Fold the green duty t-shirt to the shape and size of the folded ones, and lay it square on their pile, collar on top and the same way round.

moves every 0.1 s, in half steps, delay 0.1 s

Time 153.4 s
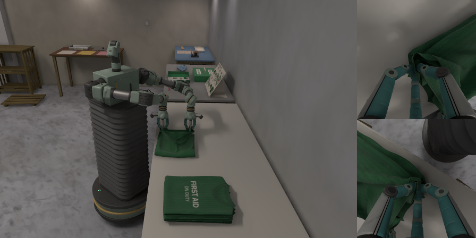C526 R473735680500598482501518598003t500491646i505508645m494507645e448653629 L525735679500598482500482402003t500509646i506492645m494493645e511678759

hold
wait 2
Lt500506501i513497501m487496501
hold
Li513497501m487496501
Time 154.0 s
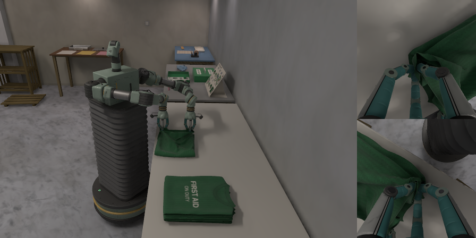C526 R473736680500598482501518598003t500491646i505508645m494507645e448653629 L525735680500598482500482402008t500511646i510491645m490492645e510678759

Li510496501m490496501
Lm494497501
hold
hold
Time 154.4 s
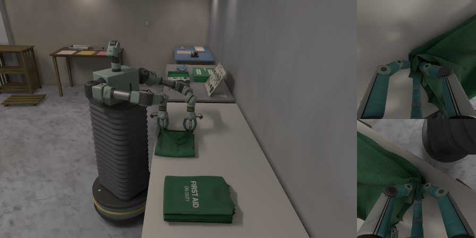C526 R473736680500598482501518598003t500491646i505508645m494507645e448653629 L525735680500598482500482402027t500515647i522487646m478487646e510678759

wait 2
Rt500494501i513503501m487503501
hold
Rt500494500i513503501m487504501
Ri510504501m490505501
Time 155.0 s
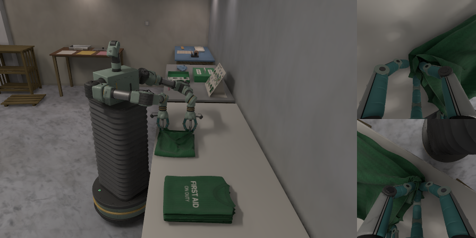C526 R473735680500598482501518598017t500486647i515510646m485509646e448653629 L525735680500598482500482402029t500515647i523487647m477487646e510678759

hold
hold
hold
hold
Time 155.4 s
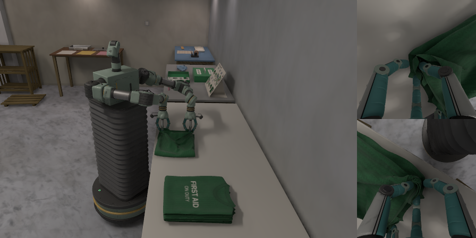C526 R473735680500598482501518598030t500484646i523513646m477513646e448653629 L525735680500598482500482402029t500515647i523487647m477487646e510678759

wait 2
R497496503503500500500 L497496505503500500500
R495496507507500499500 L497496508507500499500
R496498514511500501500 L499496514510500499500
R495498518516500499500 L498496518516500499500
R497498524518500500500 L497498524518500500500
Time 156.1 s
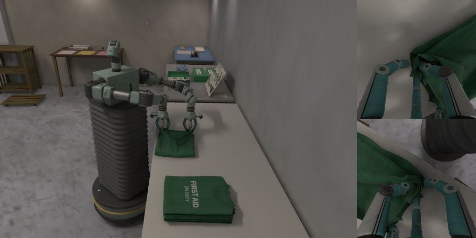C526 R473735681500599486501514599030t500484646i523513646m477513646e448654628 L525735681500599486500486401029t500515647i523487647m477487646e511677758

R496496528521500500500 L498498528521500500500
R495496534523500498500 L500496533523500498500
R495496537523500498500 L501494537524500500500
R496492541524500500500 L501490540524500500500
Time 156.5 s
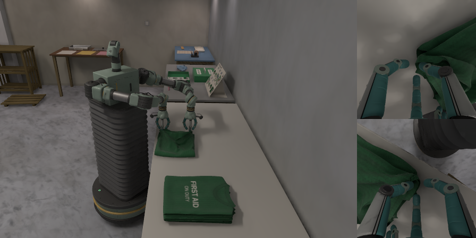C526 R472735686500600497501503600030t500484646i523513646m477513646e447658625 L525736686500600497500497400029t500515647i523487647m477487646e512675757

R496486541524500500500 L501486540524500500500
R497480532521500500500 L502480533523500498500
R496474520517500498500 L500474521518500500500
R498466507511500498500 L500466508
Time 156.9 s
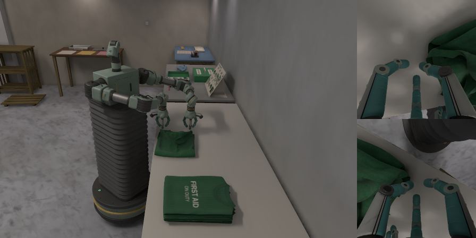C526 R472734693500600510501490600030t500484646i523513646m477513646e446661623 L525734692500600510500510400029t500515647i523487647m477487646e514672755

R497458497507500499500 L499456499
R496448493 L499448493
R496442490 L501440489501500499500
R497442487 L499440484
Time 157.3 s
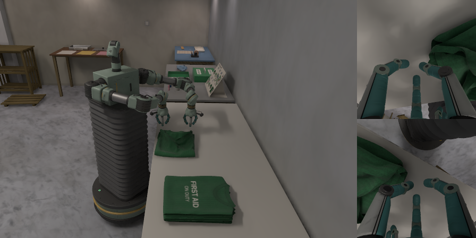C526 R472727693500599514500486599030t500484646i523513646m477513646e445656620 L526727692500599513500513401029t500515647i523487647m477487646e515667754

R497444484 L498442483
R497450481 L497450481500500500500
R497458481497500500500 L497456481
R497464479 L497464481497500500500
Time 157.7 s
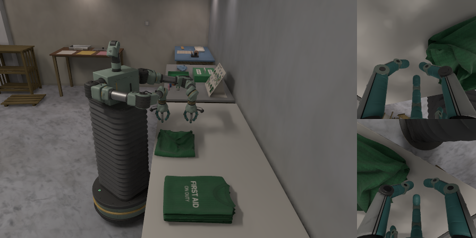C526 R472719690500599514501486599030t500484646i523513646m477513646e445650618 L526719690500599513500513401029t500515647i523487647m477487646e517663751

R497468479496500501500 L497466479
R496468474496500501500 L497468476496500501500
R497470473494500500500 L496468471496500501500
R496470469 L496470469494500500500
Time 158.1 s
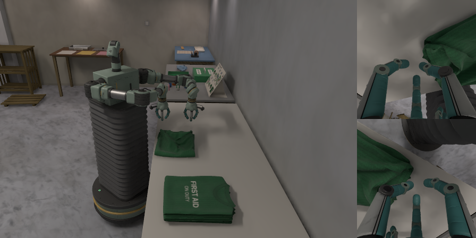C526 R472714686500599512501488599030t500484646i523513646m477513646e444645615 L526714686500599512500512401029t500515647i523487647m477487646e518660748

R496470469496500498500 L496470466
R496470463 L495472464496500498500
R496472463496500501500 L496472463497500500500
R495474459496500501500e486488472 L497472460496500501500
